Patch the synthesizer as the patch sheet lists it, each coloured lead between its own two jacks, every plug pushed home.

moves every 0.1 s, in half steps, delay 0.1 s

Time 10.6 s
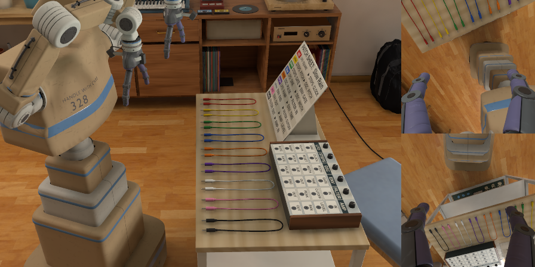C534 R444675568500600500534500594126t500426646i500574647e404602526 L472662626500600500466500406126t500575646i500426647e439598670

R496498498 L497498500
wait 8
L496496498t500499500i500501500
L496494498t500488500i500512500
L496492498e492494493
Lt500489500i500511500
Lt500493500i500511500
Lt500494500i500511500
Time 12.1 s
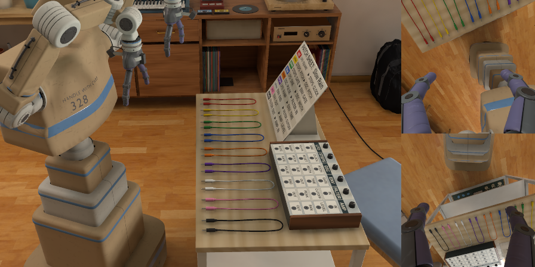C534 R444675568500600500534500594126t500426646i500574647e404602526 L472661626500600500466500406106t500562646i500439647e438597670

Lt500495500i500511500
Lt500494500i500511500
Lt500493500i500511496
L496496498t500492499i500511492
L495494497t500492500i500512486
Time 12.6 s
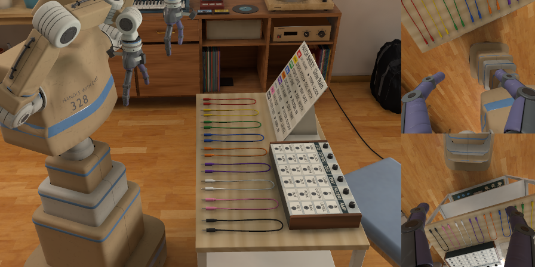C534 R444675568500600500534500594126t500426646i500574647e404602526 L472661626500600500466500406078t500552646i500457645e438597670

Lt500492497i500512487
Lt500492494i500511491
Lt500492491i500511496
Lt500490488i500510499
R497496500 L497496500t500489490i500511500
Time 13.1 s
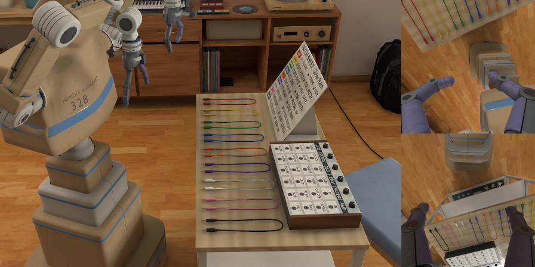C534 R444675568500600500534500594126t500426646i500574647e404602526 L472661626500600500466500406048t500538639i500474631e438597669

R497490500e506498501 L497490500t500491493i500505500e503494498
R497480500e510492500 L496478498t500494497i500505500e504484499
R497470500e511482501 L496468498t500495499e504474499
R496460498e508472504 L497460500t500495500e502464496
R496452498e505466506 L497452500t500492500e497458493
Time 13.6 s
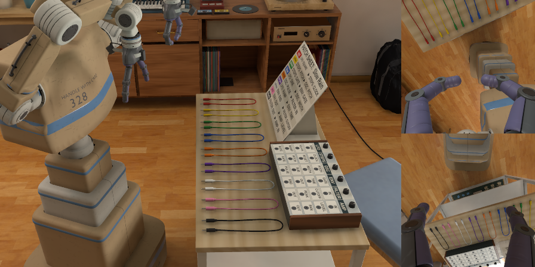C534 R444670568500600500534500594126t500426646i500574647e405598526 L472656626500600500466500406027t500526630i500483631e438591669

R497446500e502462509 L496446498t500494500e494454489
R497450500e502462509 L496448498t500495500e497454493
R497454500e505462503 L496452498t500501500e500456497
R498456497e505464503 L497454500t500499499i500505498e502458496
R498452497e504462505 L499452498t500495497i500510495e499456496
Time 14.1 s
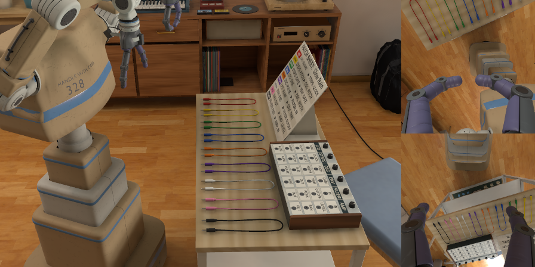C534 R444657568500600500534500594126t500426646i500574647e406588528 L472643626500600500466500406020t500520630i500484631e436578668

R496454498e504462505 L496454498t500499500i500500499e499458496
R497458500e504464502 L496458498t500499501i500496502e503460498
R497458500e502462503 L496458498i500494503e504460499
R496458498e500460503 L499456498e503460498
R496456498e500460503 L497456500e500458497
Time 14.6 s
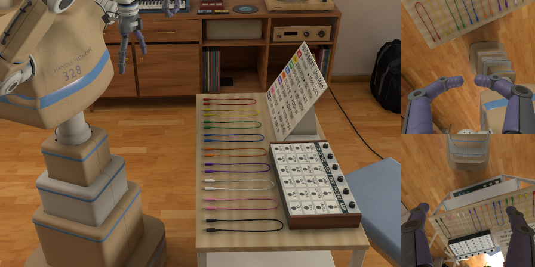C534 R444645568500600500534500594126t500426646i500574647e406577528 L472631626500600500466500406017t500518630i500484630e436567668

R496456498e501460502 L496456498e500458497
R496456498e500460503 L496454498e502460496
R497454500e498458504 L498454497e502458496
R497458500e501460502 L496458498e503460498
R496456498e501460502 L497454500e503458498
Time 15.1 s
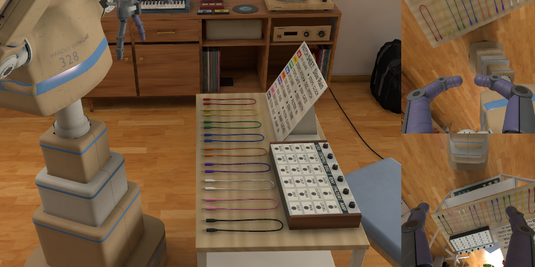C534 R444633568500600500534500594126t500426646i500574647e406565529 L472619626500600500466500406017t500517630i500484631e436555667

R496456498e501460502 L497454500e502458496
R496460498e503460500 L496460498e504460499
R496470498e508464494 L496470498e511464507
R498482497e506478495 L498480497e509478505
R499490498
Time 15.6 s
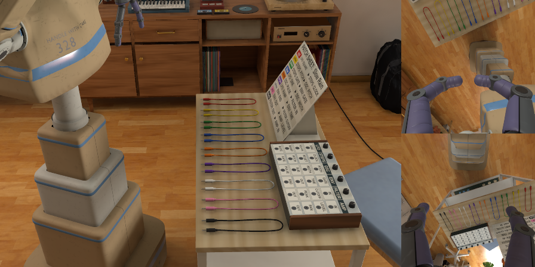C534 R444624568500600500534500594126t500426646i500574647e407556528 L472610626500600500466500406017t500517630i500484631e437545668

hold
hold
L494496499
hold
B501500499
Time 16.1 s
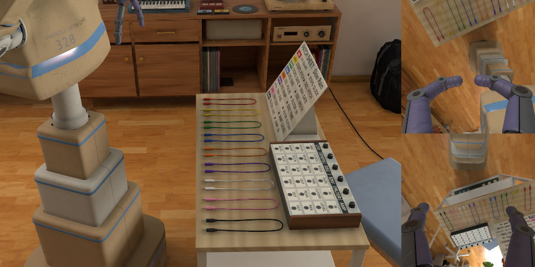C534 R444623568500600500534500594126t500426646i500574647e406556528 L472610626500600500466500406017t500517630i500484631e437545668

B504497491
B510491477
B516486461
B522481448
B526477438
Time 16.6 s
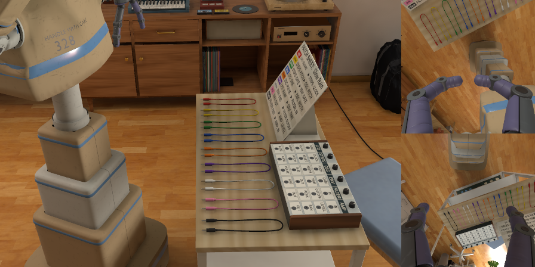C534 R445623557500600500542500591126t500426646i500574647e404556517 L478610612500600500458500409017t500517630i500484631e449545653

B528474432
B529473429
B529473429
B527476436
B524479444
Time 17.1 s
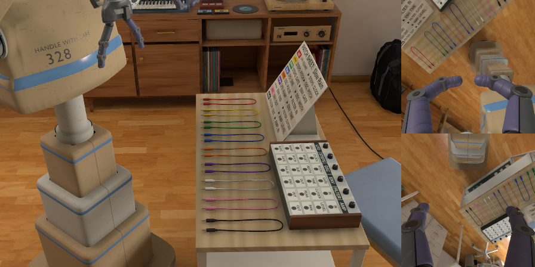C534 R443623521500600500563500577126t500426646i500574647e393555494 L488610566500600500437500423017t500517630i500484631e471545615

B519483454
B513489468
B507495484
B505498491
B509498483
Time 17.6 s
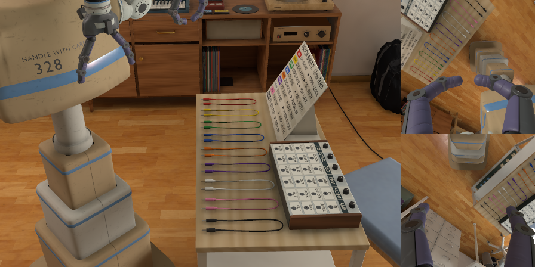C534 R438623504500600500573500569126t500426646i500574647e387555485 L489609543500600500427500431017t500517630i500484631e478545597

B517496468
B525493454
B532491442
B536490434
B538489430
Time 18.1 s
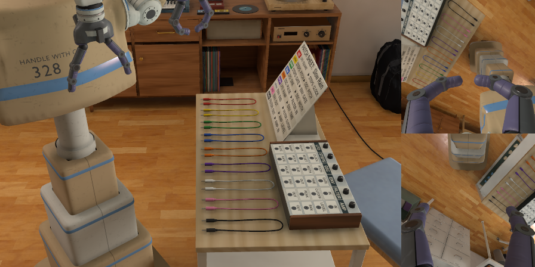C534 R436623488500600500581500558126t500426646i500574647e382556476 L492610520500600500419500442017t500517630i500484631e487545574

B539488429
B536489434
B532491440
B526493452
B519495465
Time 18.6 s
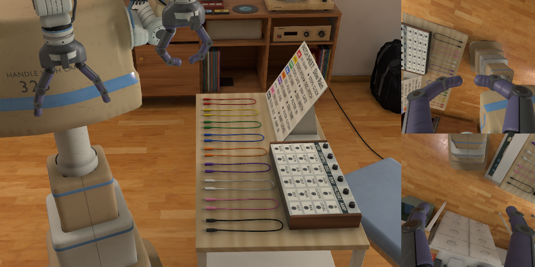C534 R425623457500600500594500534126t500426646i500574647e369555460 L487610472500600501406500466017t500517630i500484631e498545525

B512497479
hold
hold
hold
hold
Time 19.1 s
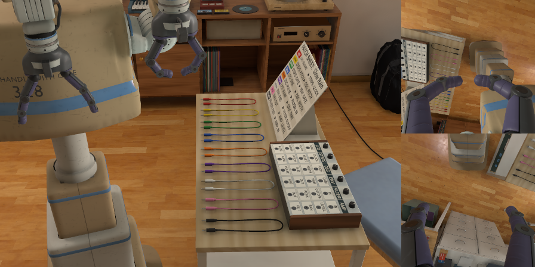C534 R422623452500600500596500529126t500426646i500574647e368555458 L485609465500600500404500471017t500517630i500484631e499545519

hold
hold
hold
hold
hold
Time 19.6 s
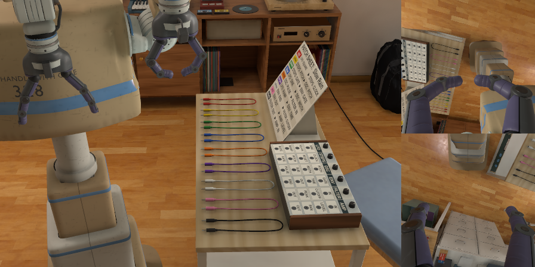C534 R422623452500600500596500529126t500426646i500574647e368555458 L485610464500600500404500471017t500517630i500484631e498545518

L497500500
L498508494502500503500
L496520488503498507500
L496532483503498510500
L497544477504498515500
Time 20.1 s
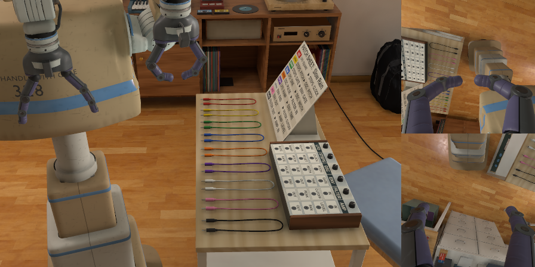C534 R422623452500600500596500529126t500426646i500574647e368556458 L485613462496600502405497470017t500517630i500484631e501548515

L497558471508494519500e544546452
L496570470508490522500e552560446
L495582468509486524500e555570451
L496592470510482528500e556580455
L498604476511478530500e560592460
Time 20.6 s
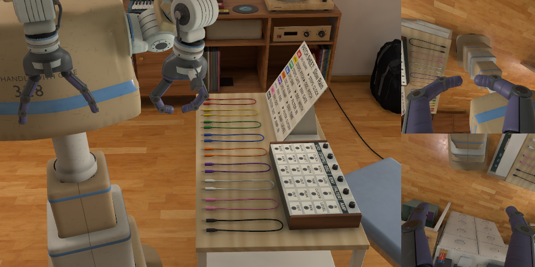C534 R422623452500600500596500529126t500426646i500574647e368555458 L484632454476597509410481461017t500517630i500484631e515564502

L499610483511474527500e559602471
L502618490513468526500e555608482
L507624499516462526500e550612496
L510630510517458522500e546614507
L516630520519456518500e541606519
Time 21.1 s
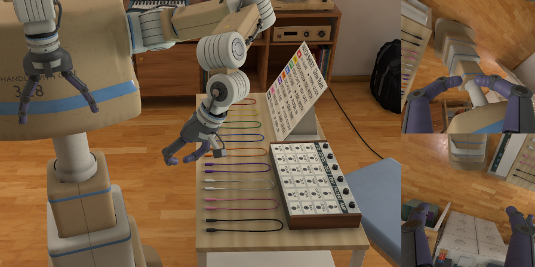C534 R422623452500600500596500529126t500426646i500574647e367555458 L485664451450586511432468434017t500517630i500484631e529593498

L521630532521452514500e532600531
L524622542520454509500e527590540
L528618554522454505500e523584545
L533608561521456501500e519570549
L534598565522460498500e511558552
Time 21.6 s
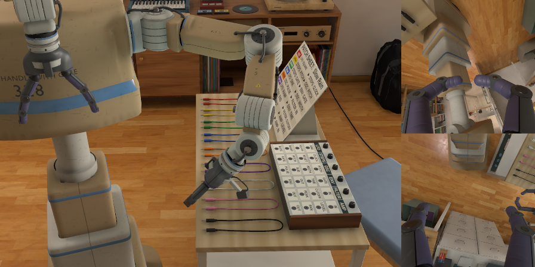C534 R422623452500600500596500529126t500426646i500574647e367555458 L492699461438578504470481407017t500517630i500484631e536617509

L531580565519466495500e509544544
L528570564516470495500e508534542
L525554557513474494500e506526539
L519538546512480496500
L512524531507488497500
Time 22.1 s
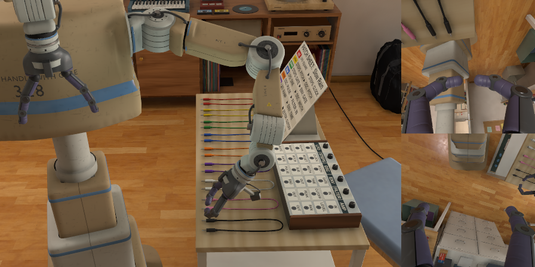C534 R422623452500600500596500529126t500426646i500574647e367555458 L501719477440580499497497400017t500517630i500484631e538625521

L505512516505494496500
hold
L497496502500500500500
hold
hold
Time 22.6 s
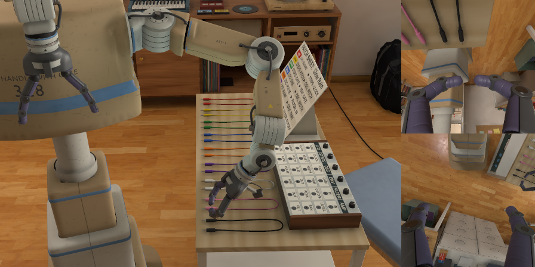C534 R422623452500600500596500529126t500426646i500574647e367555458 L502721480441581499501500400017t500517630i500484631e538625522

L499516506
L502536509
L503552513500498500500
L504558515
L503548513
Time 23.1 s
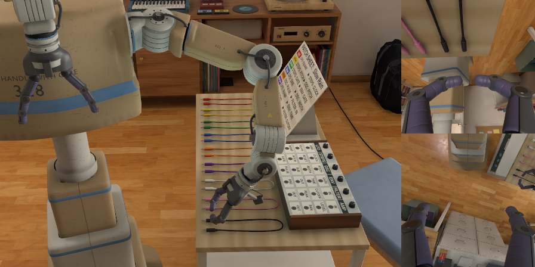C534 R422623452500600500596500529126t500426646i500574647e367555458 L503732482441580499502500400017t500517630i500484631e536631519

L500532510
L499514506
hold
hold
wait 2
L496512501499500506500
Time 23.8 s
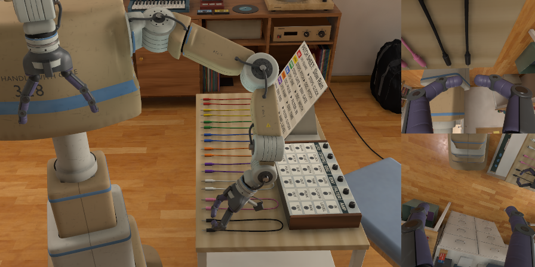C534 R422623452500600500596500529126t500426646i500574647e367555458 L504737484441581499502500400017t500517630i500484631e534634518

L493528501500500513500
L492538499501500517500
L492538499499500518500
L494528492499500511500
L499516486499500506500
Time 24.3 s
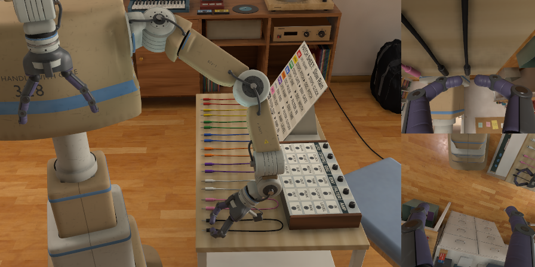C534 R422623452500600500596500529126t500426646i500574647e367555458 L502746483431572499502501400017t500517630i500484631e526646509

L500508484
L498506488
hold
L500500500499500498500
hold
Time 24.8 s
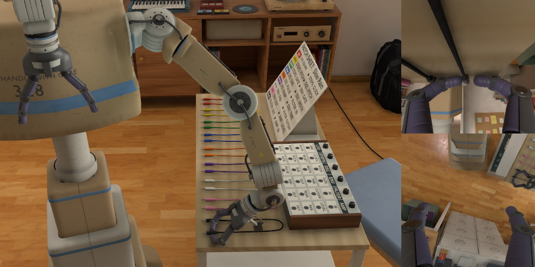C534 R422623452500600500596500529126t500426646i500574647e368555458 L502748480429571499502500400016t500516629i500483630e522649505

L498500501
Lt500497501i500503501
Lt500495501i500505501
hold
Li500505500
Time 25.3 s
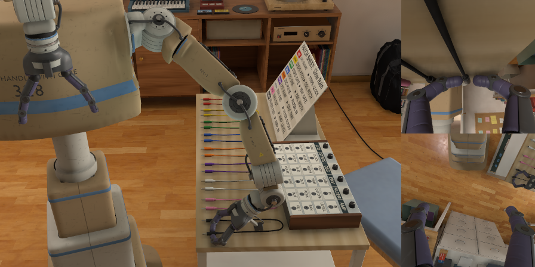C534 R422623452500600500596500529126t500426646i500574647e368556458 L503748480429571499502500400011t500513630i500486630e522649505

Lt500497500i500505500
Lt500500499i500503498
Lt500493495i500514492
Lt500486490i500523483
Lt500483488i500526480
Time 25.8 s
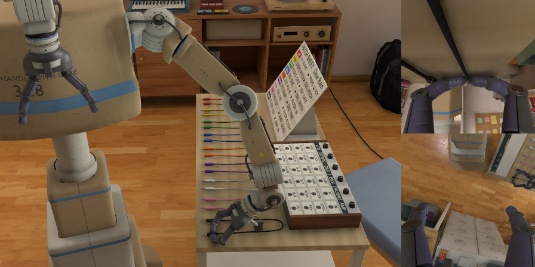C534 R422623452500600500596500529126t500426646i500574647e368556458 L502748479429571499502500400006t500512629i500489629e522649505

hold
Lt500482487i500527480
hold
hold
L497484505501500492500
L501464507501500482500
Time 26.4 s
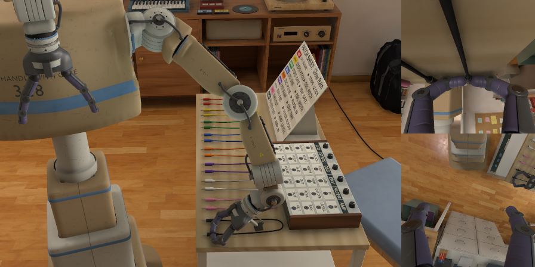C534 R422623452500600500596500529126t500426646i500574647e368556458 L502747480431573499502500400005t500511629i500489630e524647507

L514440512499500470500
L529426520500502462500t500484488i500525481
L549420530501502456500t500485490i500522484
L566416537501502450500t500484488i500525481
L573416544502502448500t500482486i500527478
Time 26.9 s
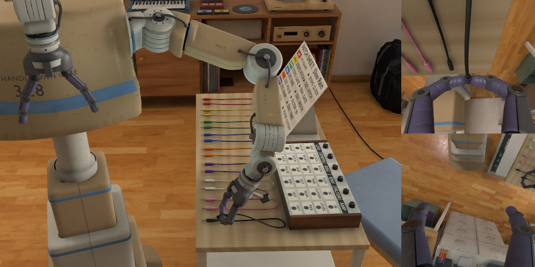C534 R422623452500600500596500529126t500426646i500574647e367555458 L515729486462593499501499400005t500511630i500489630e539625526

L572422542502502448500
L574430541500502446500
L572444542502500448500
L571460541502500448500
L571470538503502446500
